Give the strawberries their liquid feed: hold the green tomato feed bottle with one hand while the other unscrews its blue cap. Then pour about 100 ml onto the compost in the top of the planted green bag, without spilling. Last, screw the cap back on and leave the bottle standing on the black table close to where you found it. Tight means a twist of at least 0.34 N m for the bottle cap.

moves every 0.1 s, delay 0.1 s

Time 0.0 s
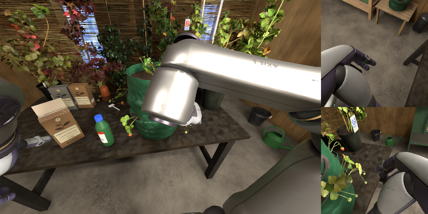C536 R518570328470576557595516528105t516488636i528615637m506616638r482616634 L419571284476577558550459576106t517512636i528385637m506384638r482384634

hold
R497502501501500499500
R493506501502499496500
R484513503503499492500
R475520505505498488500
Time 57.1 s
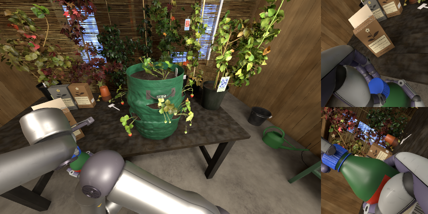C536 R404630312402481499499500600041t518526635i526588637m506580637r485582633 L414605315497600500578502437031t517473637i524427638m506426637r487432634

R501499498501483501500 L499500500499532498500
R501499498501482501500 L500500500499532498500
R502499498501482501500 L499500500499532499500
R502499499501483500500 L499500500498532499500
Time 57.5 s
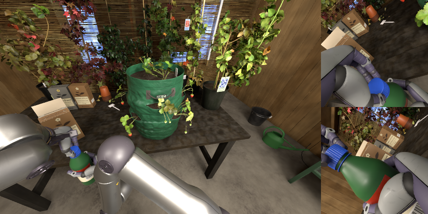C536 R405630309407480471470498595041t518526635i526588637m506580637r485582633 L414605315499600498534498406031t517473637i524427638m506426637r487432634

R502499498501483500500 L499500500498531499500
R502499499501483501500 L500501500498531499500
R502499499501483501500 L500501500498531498500
R502499499502483501500 L500501500498531498500
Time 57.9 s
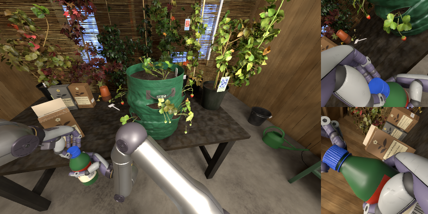C536 R406630307415480451450498587041t518526635i526588637m505580637r485582633 L414605315498600496494496400031t517473637i524427638m506426637r487432634

R502499500502483501500 L500501501498531499500
R502499500502485501500 L501500501498528499500
R502499501502488501500 L501500500498523498500
R502499501501491501500 L500501500499518498500
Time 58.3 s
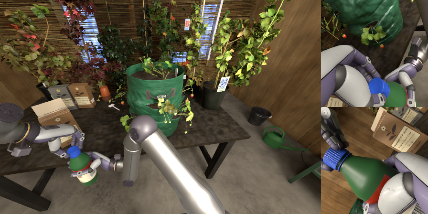C536 R407630306430480432431497572041t518526635i526588637m506579637r485582633 L414605315497600495453494412031t517473637i524427638m506426637r487432634

R501499501501494501500 L500501500499513499500
R500499501501497501500 L500500500499508499500
R500499501
hold
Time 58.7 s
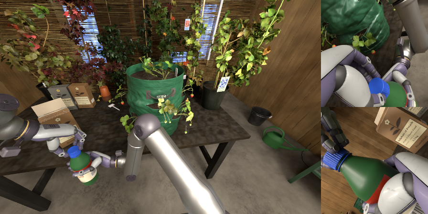C536 R408630306436479426425496566041t518526635i526588637m505579637r485582633 L414605315498600495439495421031t517473637i524427638m505426637r487432634

hold
L500501500499506500500
L500501500499511500500
L500501500499514499500
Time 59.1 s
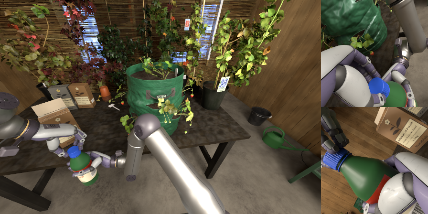C536 R408630306436479426425496566041t519526635i526588637m506579637r485582633 L414605315497600494433494426031t517473637i524427638m506426637r487432634

L500501499499514499500
L499501500499514499500
L500501500499514499500
R500499501501500500500 L500501500498515499500t501464487
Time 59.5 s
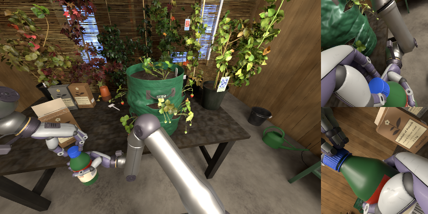C536 R408630306436480426425496566041t518526635i526588637m506579637r485582633 L414605315497600494419495442031t518473637i524427638m506426637r487432634

L500501499498515499500
L500501499499514499500t499464487m500512495
L500501499499514499500
R500499500 L500501500499515499500
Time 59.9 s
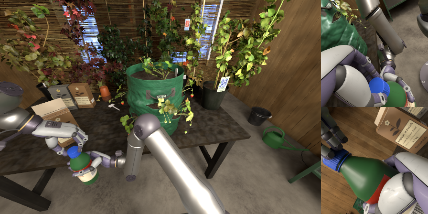C536 R408630306435480427426496567041t518526635i526588637m505579637r485582633 L414605315497600494410495457030t520473637i524426638m505427637r487432634

L500501500499514499500
L500501499499511499500t496464487
L500501499499508500500
L500501500499506500500t493464487
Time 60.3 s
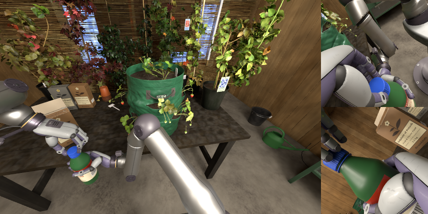C536 R408630306435480427426495567041t517526635i526588637m505579637r485582633 L414605315497600494404496473030t522473637i524426638m506427637r487432634

L500501500499506500500
Rt504531492m500491498r500494499 L500501499499506500500
R500499500500500500500 L500500500500499500500t492465487
hold
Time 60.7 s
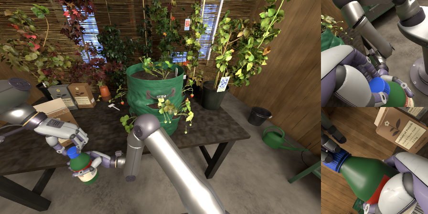C536 R408630306434480428427496568041t517525635i526588637m506579637r485582633 L414605315497600493403495477030t522473637i524426638m505427637r487432634

L500500500
hold
Lt492465487m500511496
L500500500500502500500
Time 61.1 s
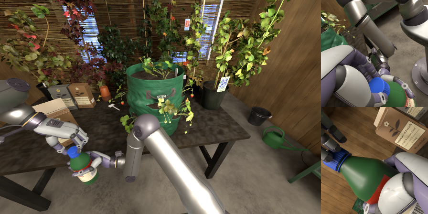C536 R408630306434480428427496568041t518525635i526588637m506579637r485582633 L414605315497600493403496475030t521473637i524426638m505427637r487432634

L500500500500505500500
L500501500500508500500
Lt491465487
hold
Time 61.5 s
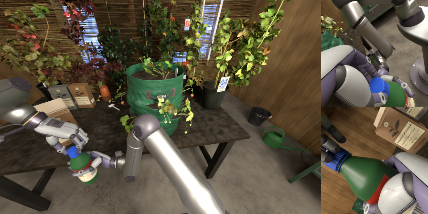C536 R408630306434480428427496568041t518525635i526588637m506579637r485582633 L414605315497600494402496480030t521473637i524426638m506427637r487432634

hold
Lt493475492i499517494m500508497
Lt497493499i500505499m500502500
Lt500501500i500499500m500499500r500499500
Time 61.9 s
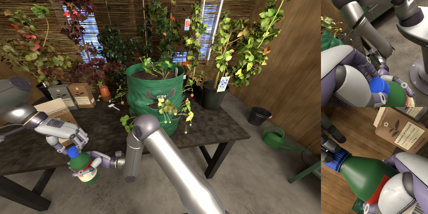C536 R408630306434480428427496568041t518525635i526588637m506579637r485582633 L414605315497600494402496480031t521473637i525426638m505426637r487432634

Lt500501500i500499500m500499500r500498500
L500500500500502500500t499501500i500499500m500498500r500497500
Lt498502500i500498500m500498500r500497500
Lt497506500i501495500m500493500r499492500
